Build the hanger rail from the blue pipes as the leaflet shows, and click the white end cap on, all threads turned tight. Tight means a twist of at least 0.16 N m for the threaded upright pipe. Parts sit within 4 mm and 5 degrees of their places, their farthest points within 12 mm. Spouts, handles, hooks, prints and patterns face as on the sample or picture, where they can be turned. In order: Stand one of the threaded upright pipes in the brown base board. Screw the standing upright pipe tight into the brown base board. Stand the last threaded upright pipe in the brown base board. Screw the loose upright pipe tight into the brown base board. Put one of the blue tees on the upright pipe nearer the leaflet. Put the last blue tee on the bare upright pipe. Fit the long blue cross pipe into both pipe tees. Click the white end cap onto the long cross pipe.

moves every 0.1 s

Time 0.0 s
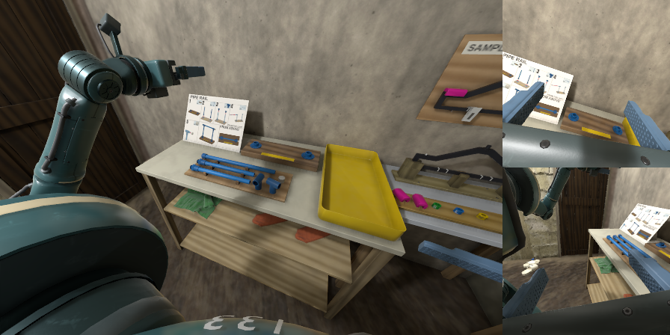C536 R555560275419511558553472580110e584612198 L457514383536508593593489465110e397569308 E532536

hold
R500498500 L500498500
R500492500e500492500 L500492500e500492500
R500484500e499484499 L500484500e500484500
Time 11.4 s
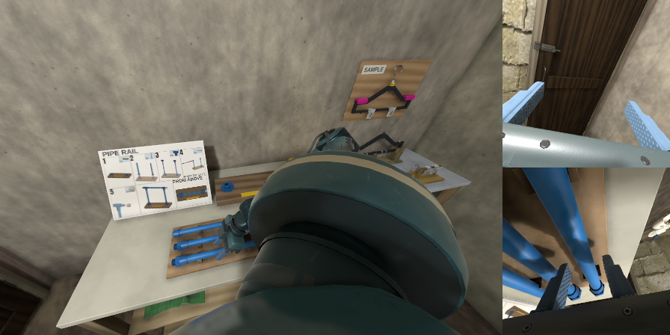C537 R472647330445582487524501403044e559556354 L355513180406508533532489594110e431569124 E440537

R500509500
R500504500
hold
hold
hold
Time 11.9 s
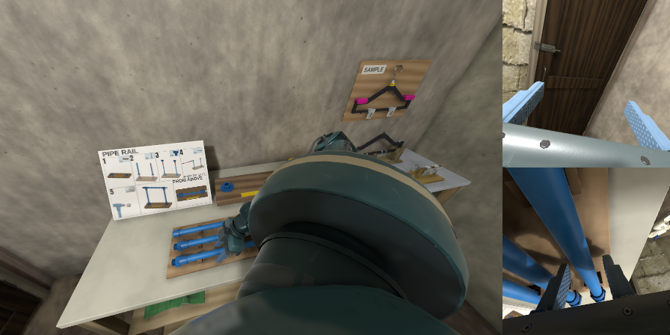C537 R472649330445582487524501403044e559558353 L355513180406508533532489594110e431569124 E440537

hold
R500500500500500500460
R500500500500500500460
R500500500500500500460
R500500500500500500465
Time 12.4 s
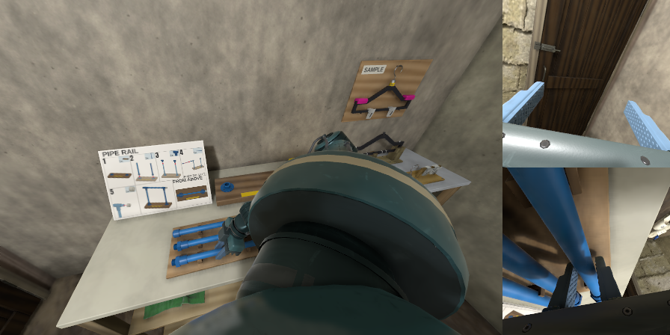C537 R472649330445582487524501403021e559558353 L355513180406508533532489594110e431569124 E440537

hold
hold
R500497500
R500491500
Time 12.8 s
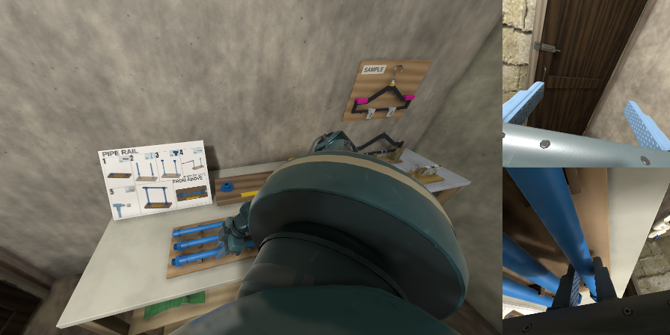C537 R472648330445582487524501403019e559557353 L355513180406508533532489594110e431569124 E440537

R499481500
R498470500
R492467501497503501500
R482472502494509502500
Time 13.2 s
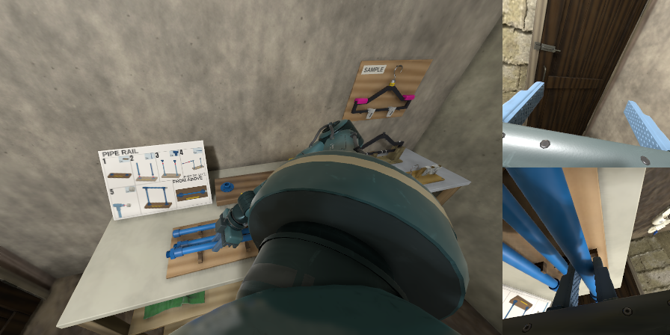C537 R470637331444582487521499402019e560550354 L355513180406508532532489594110e431569124 E440537

R470482505490515504500
R458491507486520506500
R451497508484524507500
R449500509483525507500
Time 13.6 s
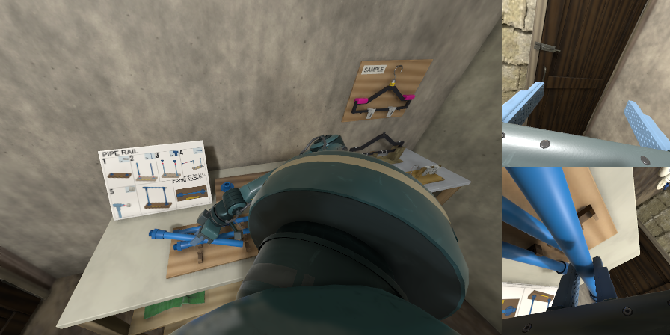C537 R454633333435575489495482402019e556560354 L355513180406508533532489594110e431569124 E440537

R454500511483525507500
R460498513483525507500
R470496515484526506500
R480494518485526506500
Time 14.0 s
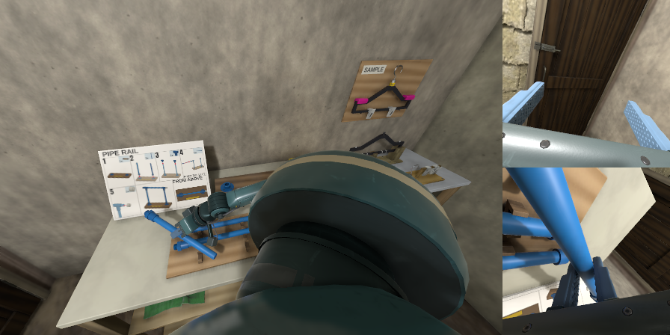C537 R436632339424565500460453421019e549576350 L355513180406508533532489594110e431569124 E440537

R490491522485526507500
R501489525485525507500
R512486527485525507500
R521484529486525507500
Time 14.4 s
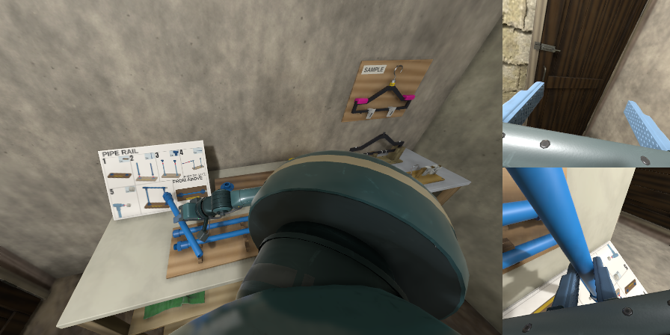C537 R438627350421559515442434453019e554582344 L355513180406508533532489594110e431569124 E440537

R530482531486525507500e531501482
R538481534487525507500e535501477
R543480536487525506500e535498476
R544480536487525506500
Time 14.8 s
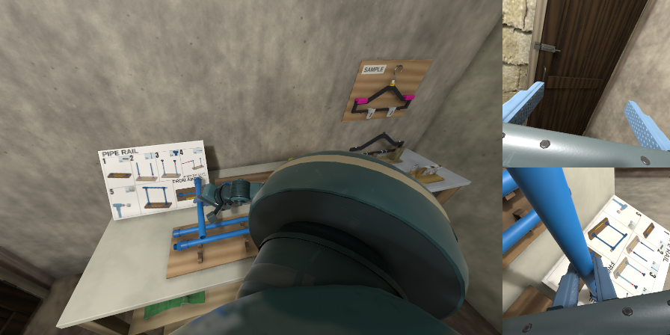C537 R451619362423556530438423485019e568581336 L355513180406508533532489594110e431569124 E440537

R544479536486526506500
R545480536486525506500
R545480536487525507500
R545481535487525507500
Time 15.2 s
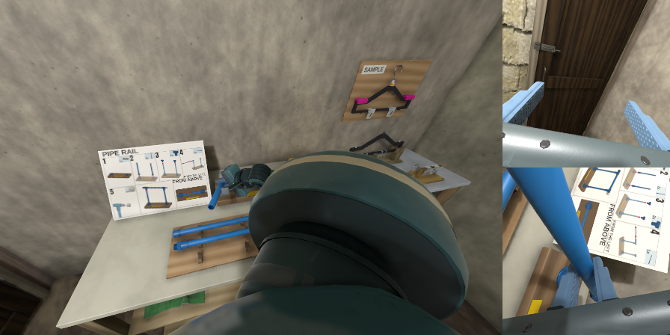C537 R473610380433557548450418528019e579580326 L355513180406508533532489594110e431569124 E440537

R544482534486524507500
R544483533485523507500
R545484533483521508500
R545486532483518509500
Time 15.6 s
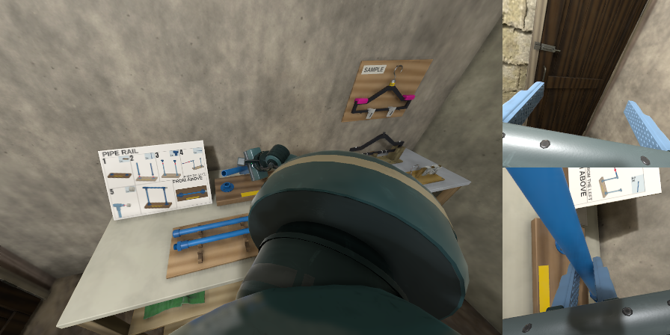C537 R493602394443563553474425561019e583580320 L355513180406508533532489594110e431569124 E440537

R545488531482516510500
R544489531481514511500
R544490531479512512500
R544491530478510514500
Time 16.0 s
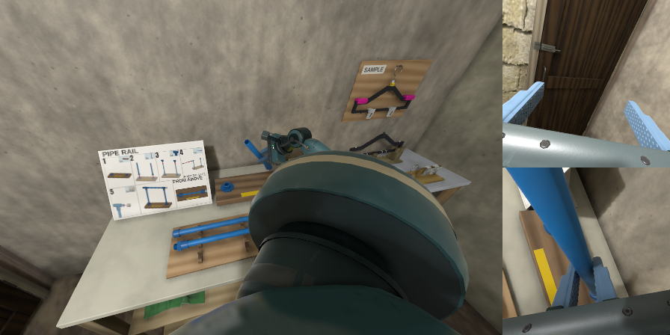C537 R512598408442568545500445584019e584578321 L355513180406508533532489594110e431569124 E440537

R544492529478508515500
R544492529478506517500
R541493527479505516500
R538494525480505515500e490480527
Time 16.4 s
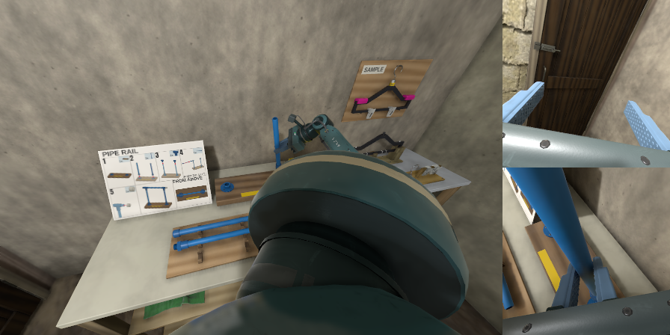C537 R530594419428564528517477596019e580575329 L355513180406508533532489594110e431569124 E440537

R535496524482505514500
R528503520486504511500
R521510514490503507500
R511513507494502503500
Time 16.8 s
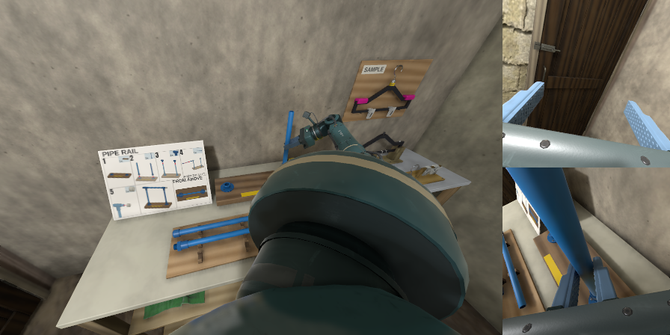C537 R541596427420557520523499597019e574566340 L355513180406508533532489594110e431569124 E440537

R504512502
R501508500500501500500
hold
hold
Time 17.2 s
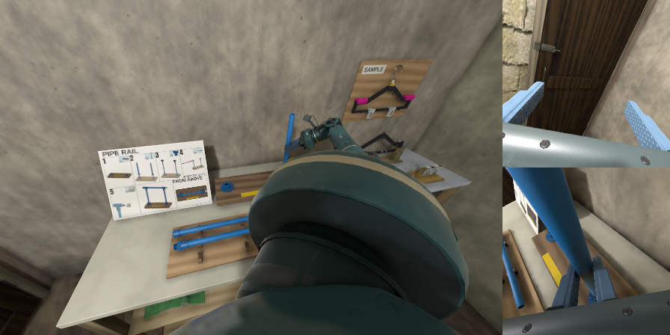C537 R541598427420557520524499597019e573566341 L355513180406508533532489594110e431569124 E440537

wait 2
R501501500
R501503501
R501504501
R501505501
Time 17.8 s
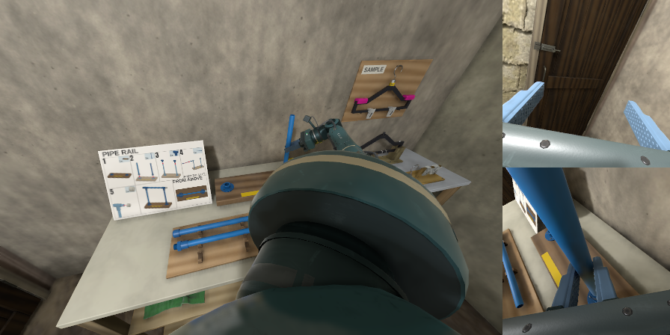C537 R542599427420557520524499597019e573566342 L355513180406508533532489594110e431569124 E440537

R501505500
R500505500
R500506500
R500506500501500500500
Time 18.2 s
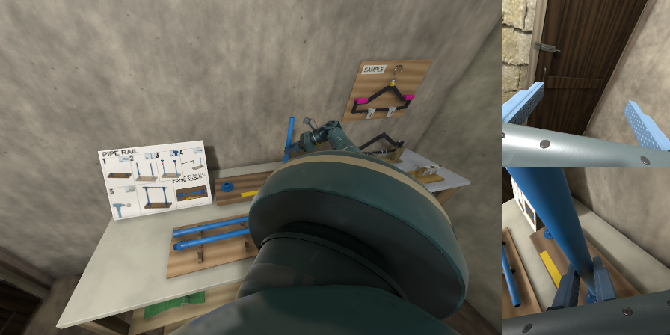C537 R542602427420557520524499597019e572567342 L355513180406508533532489594110e431569124 E440537

R500506500
R500505500
R500504500
R500503500
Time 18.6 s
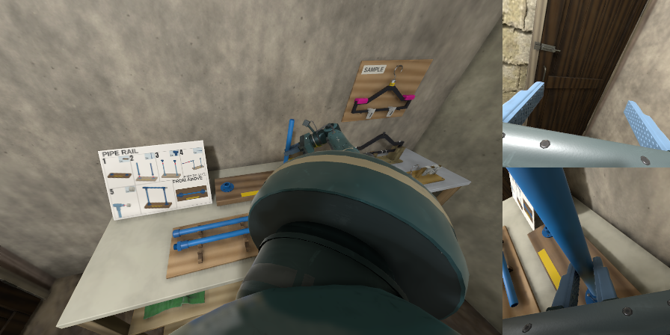C537 R542604427421557521525499597019e571568342 L355513180406508533532489594110e431569124 E440537

hold
R500500500500500500500
R501500500
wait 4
R501501500500503500500
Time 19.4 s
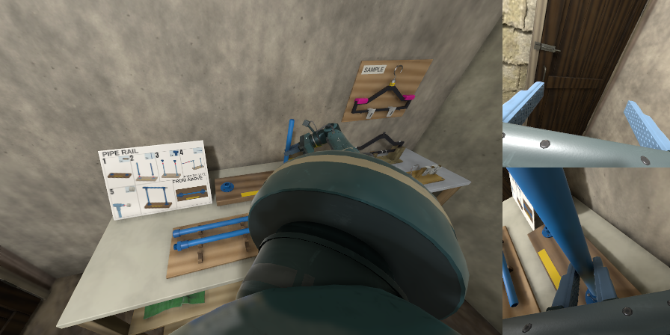C537 R542604427421557521524499597019e571568342 L355513180406508533532489594110e431569124 E440537

R501501501500506500500
R501501501500512500500
R501502501500517499500
R502502501500520499500
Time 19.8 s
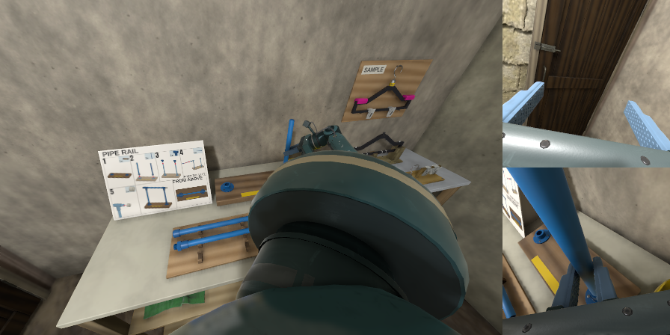C537 R542604428425557533540499592019e577573334 L355513180406508533532489594110e431569124 E440537

R502503501500521499500
R502503502500521499500
R502503501500521499500
R502503501499522499500
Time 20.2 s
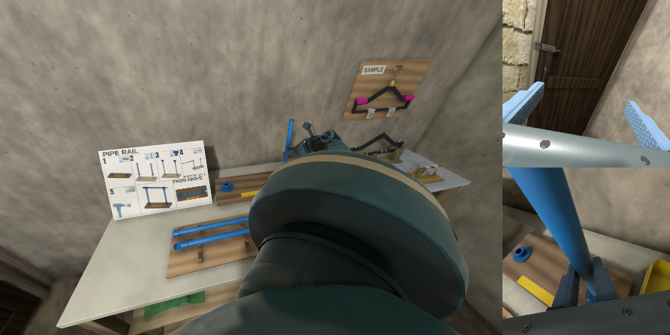C537 R543604429439557555566499575019e583577324 L355513180406508532532489594110e431569124 E440537

R503503501499522499500
R503503501499521499500
R502503501499521499500e503504490
R502503501499521499500e495515492
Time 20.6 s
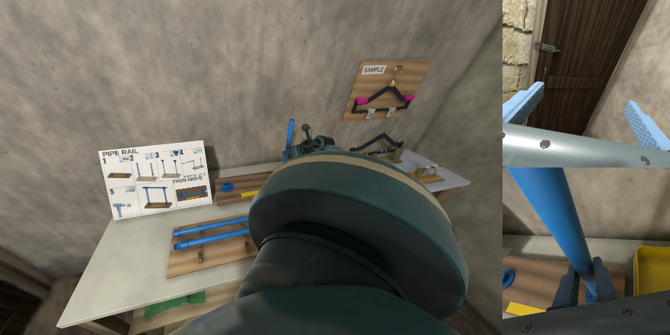C537 R543604429459557571586499551019e587577318 L355513180406508532532489594110e431569124 E440537

R503503500499521499500
R503503500499522499500
R503503500499522499500e488515501
R503503500499521499500
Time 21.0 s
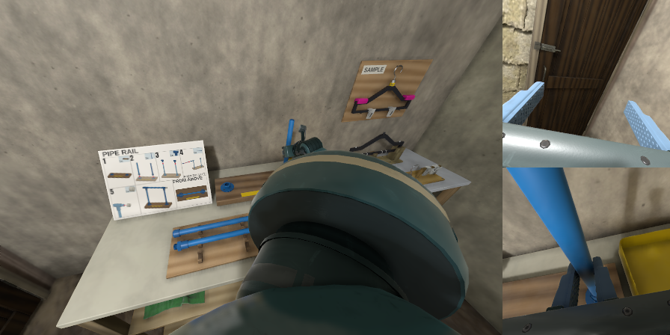C537 R544604429483557580598499521019e583584316 L355513180406508532532489594110e431569124 E440537

R503502500499519499500
R502502500499514499500
R502502500500510499518
hold
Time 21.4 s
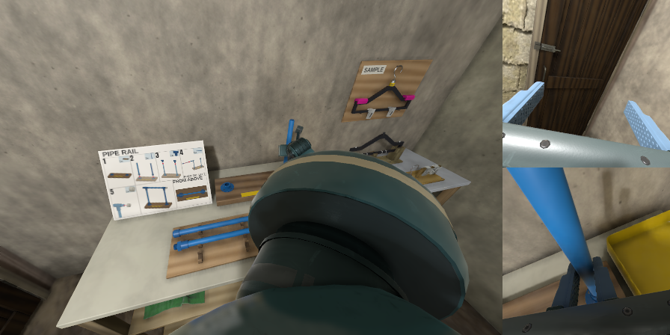C537 R544605429500557582600499500019e577590318 L355513180406508533532489594110e431569124 E440537

hold
hold
hold
hold
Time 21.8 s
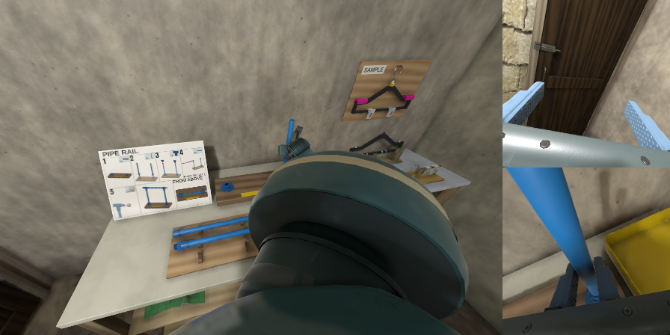C537 R545605429502557582600499499023e577590318 L355513180406508533532489594110e431569124 E440537

R500499500500500500500
hold
hold
R499497501500496500500
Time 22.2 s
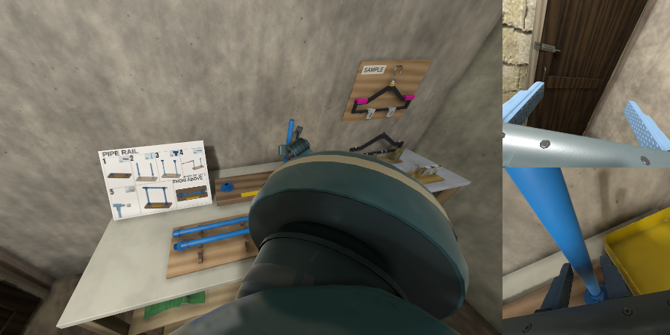C537 R545605429502557582600499499037e577590318 L355513180406508533532489594110e431569124 E440537

R499493501500490500500
R498487501500482500500
R497482501500475500500
R497478501500471500500
